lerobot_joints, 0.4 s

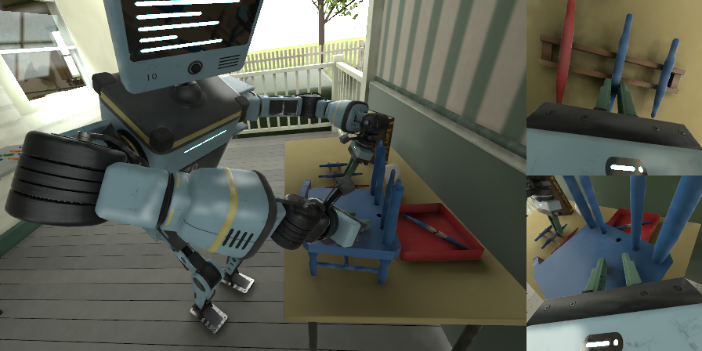R joints 151 24 -134 94 32 12 -107, 635 -4 142, 32 80 -50, 93 -37 1, 29. L joints 107 58 -73 86 -83 100 -123, 505 376 26, -33 -17 -93, -49 87 1, 13. Torso joints 226. Base. Camera 723 -433 519, -53 68 -50, 82 55 -12
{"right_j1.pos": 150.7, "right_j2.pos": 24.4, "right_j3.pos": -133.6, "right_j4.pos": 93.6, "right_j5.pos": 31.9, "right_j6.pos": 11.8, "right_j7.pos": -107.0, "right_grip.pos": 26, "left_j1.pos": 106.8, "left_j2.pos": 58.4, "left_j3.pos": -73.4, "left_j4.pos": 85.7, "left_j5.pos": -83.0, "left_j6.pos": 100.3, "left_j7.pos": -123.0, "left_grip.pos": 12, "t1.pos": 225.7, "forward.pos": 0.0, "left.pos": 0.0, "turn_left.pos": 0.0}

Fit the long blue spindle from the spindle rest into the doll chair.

{"right_j1.pos": 150.6, "right_j2.pos": 24.2, "right_j3.pos": -134.0, "right_j4.pos": 93.6, "right_j5.pos": 31.9, "right_j6.pos": 11.6, "right_j7.pos": -107.0, "right_grip.pos": 26, "left_j1.pos": 108.3, "left_j2.pos": 58.7, "left_j3.pos": -72.4, "left_j4.pos": 86.7, "left_j5.pos": -82.2, "left_j6.pos": 102.0, "left_j7.pos": -121.9, "left_grip.pos": 7, "t1.pos": 225.6, "forward.pos": 0.0, "left.pos": 0.0, "turn_left.pos": 0.0}
